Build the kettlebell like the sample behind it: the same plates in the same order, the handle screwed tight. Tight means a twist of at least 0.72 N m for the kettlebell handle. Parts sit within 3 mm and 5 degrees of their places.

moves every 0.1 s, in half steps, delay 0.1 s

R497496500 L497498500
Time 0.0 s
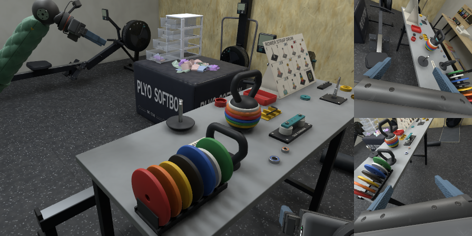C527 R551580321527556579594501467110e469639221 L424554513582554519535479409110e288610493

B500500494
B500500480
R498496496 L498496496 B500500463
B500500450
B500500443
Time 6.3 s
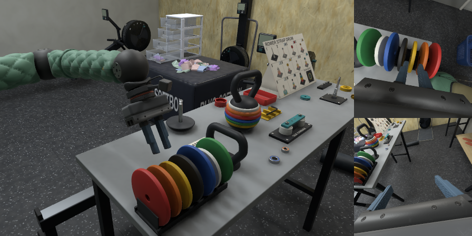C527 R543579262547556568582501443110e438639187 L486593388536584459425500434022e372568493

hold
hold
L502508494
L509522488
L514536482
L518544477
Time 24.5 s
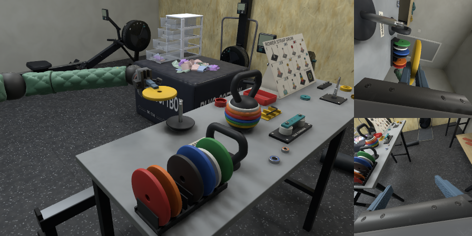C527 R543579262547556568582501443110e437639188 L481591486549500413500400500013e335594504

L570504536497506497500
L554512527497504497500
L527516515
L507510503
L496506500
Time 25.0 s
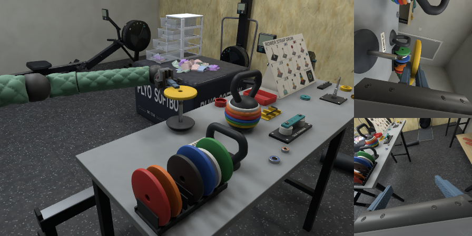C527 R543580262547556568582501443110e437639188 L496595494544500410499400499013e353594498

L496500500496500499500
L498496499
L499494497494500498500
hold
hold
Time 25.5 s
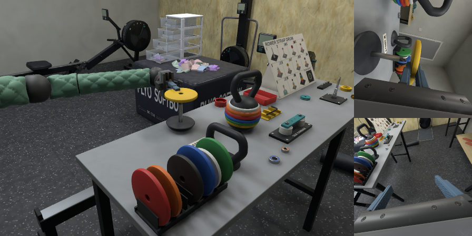C527 R543580262547556568582501443110e437639188 L496597493544499410499400500013e353595497

L496492500
hold
hold
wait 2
L496502500
L496512500496500499500
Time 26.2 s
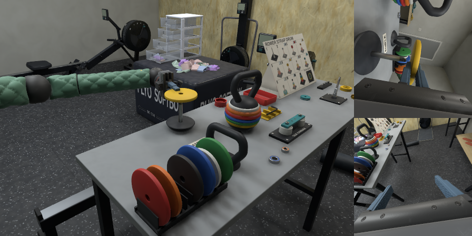C527 R543580262547556568582501443110e437639188 L496597494544499410499400500013e353595497

L496522500
L498524499
L498528499498500499500
L496532499
L496540500496500499500
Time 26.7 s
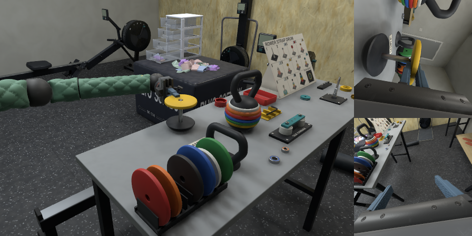C527 R543580262547556568582501443110e437639188 L496606494544500410500400500013e354599496

L496544500
L496536499
L498524499500500500517
L496508499
L496496499
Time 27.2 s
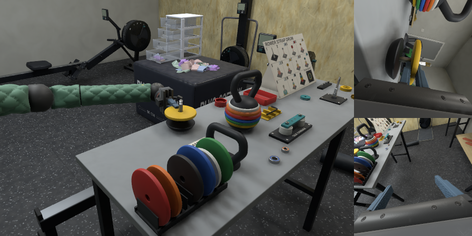C527 R543580262547556568582501443110e437639188 L496616494544501410501400499026e355603494

hold
hold
hold
L498498499504500501500
L497500501511500504500
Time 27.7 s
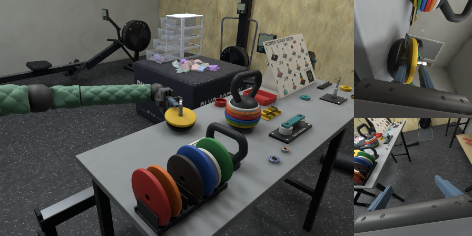C527 R543580262547556568582501443110e437639188 L496617494544502410501400498030e355602494

L496500500520500510500
L494500504527500513500e508454512
L490500515531500514500
L485500527532500517500
L479498539532500517500
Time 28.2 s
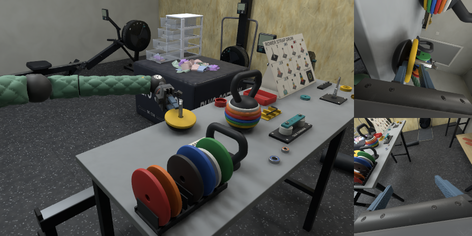C527 R543580261547556568582501443110e437639188 L495619496542530414513405473030e354591498

L475490548533500515500
L474460546530504505500
L478426534527508497500
L486408520523512492500
L493398506520516486500
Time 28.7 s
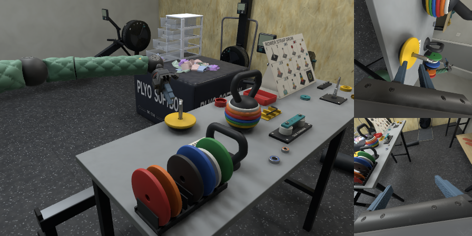C527 R543579262547556568582501443110e437639188 L490606506537552423513415449030e352575502

L499404487520520482500e519444496
L504416467522520481500e520452497
L510446440522520481500e515476495
L515478418522520481497e517488496
L520494405523522479497
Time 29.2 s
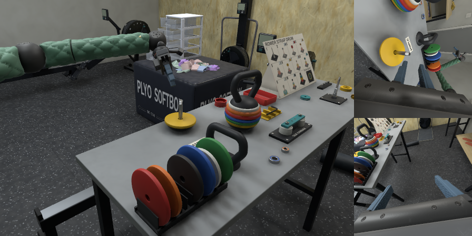C527 R543580262547556568582501443110e437639188 L493588494533562429488428432027e352564502

L522500399523522479500
L522504397522520481500
L522502399522520481500
L522502397522520481500
L522502399522520481500
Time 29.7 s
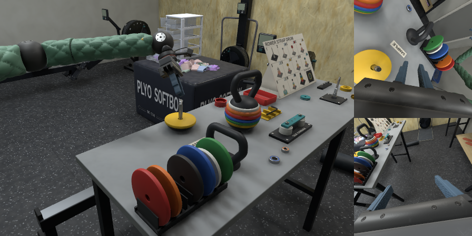C527 R543580262547556568582501443110e437639188 L500590466532571437461449423027e356563501

L522502399522520481500e539490483
L522502397522520481497e544488480
L522502397522520481500e547488477
L522502397522520481500
L522502397522520481500
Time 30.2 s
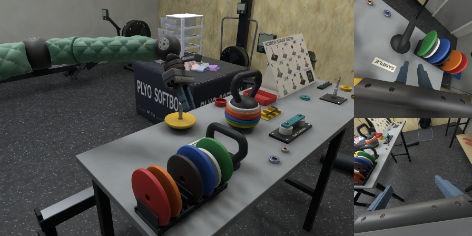C527 R543580262547556568582501443110e438639188 L507592437534578447439475424024e365559496

L524500400522520481500
L519500411520518482500
L516500425517516485500
L509500450512510490500
L504498472507506494500
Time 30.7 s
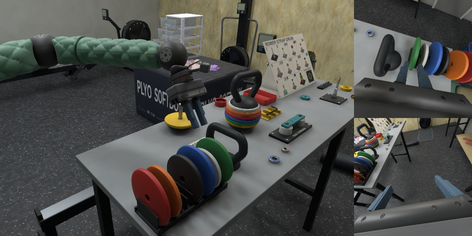C527 R543580262547556568582501443110e438639188 L512593415538581456426498433024e376555491

L501496487
L498496495501502498500
hold
hold
hold
hold
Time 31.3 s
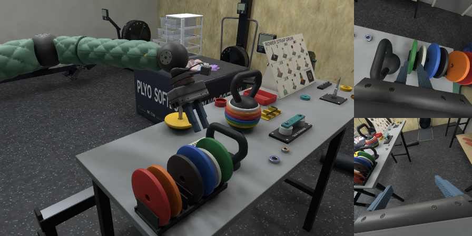C527 R543580262547556568582501443110e438639187 L513593413538581456425500434024e377555490

L498498499
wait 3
L502508494
L509520487
L516534480
L519542477e537518476
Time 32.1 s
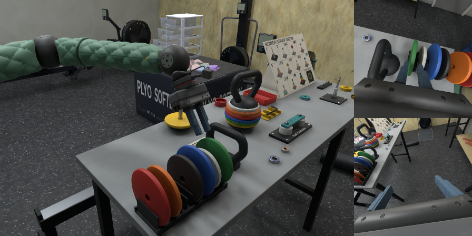C527 R543579262547556568582501443110e438639187 L515596411538581456425500434024e380557488

Re500496500 L521546474e535520475
L520540476e535526477
L514530482
L506522490
L501508496500498500500
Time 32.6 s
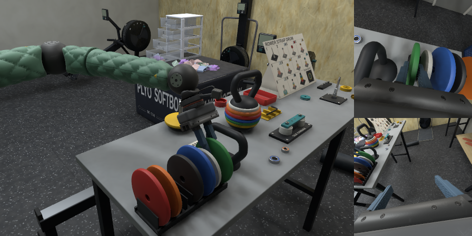C527 R543580262547556568582501443110e437638188 L520608405538581456425500434024e385561484

hold
hold
L496496499500500500476
hold
hold
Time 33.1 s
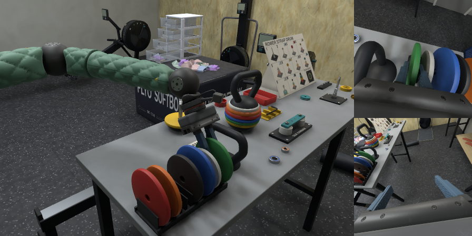C527 R543579262547556568582501443110e437638188 L521608405538581456425500434018e385561484

hold
hold
hold
L492482505500500500500
L488466510
L483440517
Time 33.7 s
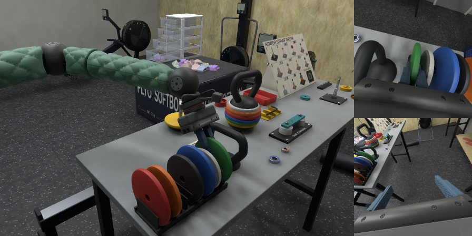C527 R543580262547556568582501443110e437639188 L520607406538582457425500434013e384560485

L476424523
L464410538
L456410547
L450412558498500499500
L450418562493498502500
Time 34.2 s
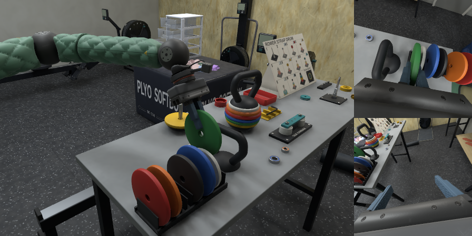C527 R543579262547556568582501443110e437638188 L510586417538582457425499434013e374551492

L460442566483494506500
L471464570474490511500e469524518
L481486566471488514500e480534512
L489496556469488514500e491542507
L493500553468488516500e494546504
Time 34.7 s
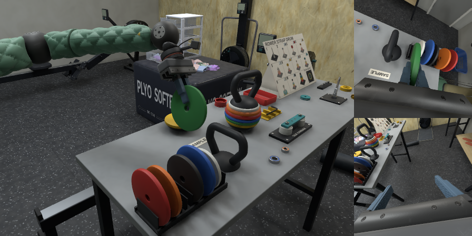C527 R543580262547556568582501443110e438639187 L504580434533575442433476430013e364556497

L493500553468488516500e497542503
L491504552468488516500e497544501
L493502553468488516500e498542499
L493504553468488516500e503544497
L493502553468488516500e503538497
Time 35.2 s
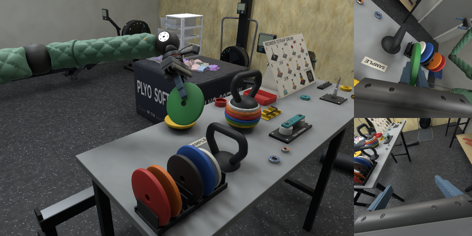C527 R543579262547556568582501443110e437639188 L502583448529560426447445435013e361566499

L493502553468488516500
L493500553468488516500
L493502553468488516500
L493502553468488516500
L494500554468488516500
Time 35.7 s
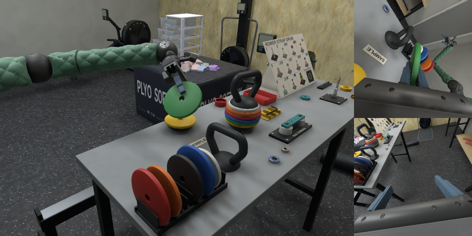C527 R543579262547556568582501443110e437639188 L501585463530541414465421450013e358575499

L494502555468488516500
L494502554468488516500
L494502554466488517500
L494500554466488515500
L494502555468488516500
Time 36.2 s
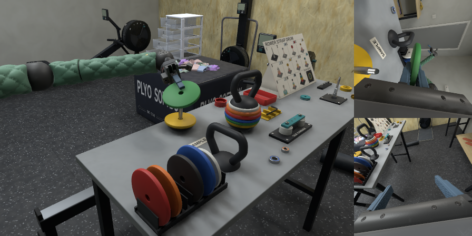C527 R543580262547556568582501443110e437639188 L500588478536521409483405472013e357584498

L494500555468488516500
L495504552468488516500
L497516548471490514500
L496524537477492510500
L497524520485494505500
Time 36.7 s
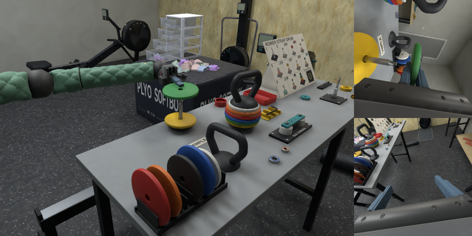C527 R543580262547556568582501443110e437639188 L500593492543503410499400496013e357591497

L498514506
L498504499496500500500
L496498499
L496494499
hold
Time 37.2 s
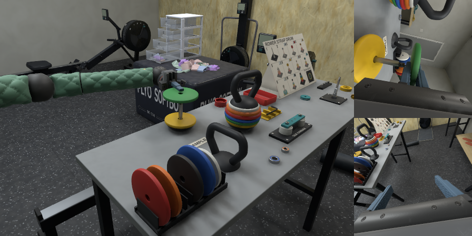C527 R543580262547556568582501443110e437639188 L500597493544502410501400498013e357593497

hold
L498498499494500498500
L499506497493500497500e522512487
L497516497493500497500e524514488
L496518499
L496522499
L498524499
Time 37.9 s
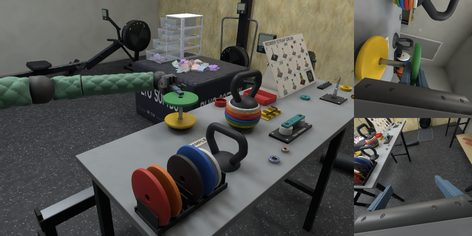C527 R543580262547556568582501443110e437639188 L500602493544499410499400500013e358596495

L498532499494500500500
L496538499
L496528500
L497516501501500498517
L496506499
